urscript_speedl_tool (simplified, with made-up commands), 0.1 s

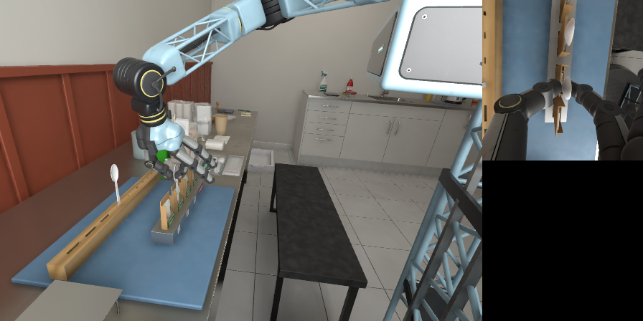R -173 315 657, 14 93 33, 99 -12 -8, 0, tips 0 -13 176, 30 110 168, 0 10 179, -30 111 168. Base. Camera 482, 2 37 93, 100 -7 0

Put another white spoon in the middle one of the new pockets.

speedl(in_tool([-0.001, 0.000, 0.004, 0.00, 0.00, 0.00]), a=5)
rq_move(255)
set_thumb([0.000, 0.000, 0.000])
set_index([0.000, 0.000, 0.000])
set_middle([0.000, 0.000, 0.000])
set_ring([0.000, 0.000, 0.000])
set_base([0.000, 0.000, 0.00])
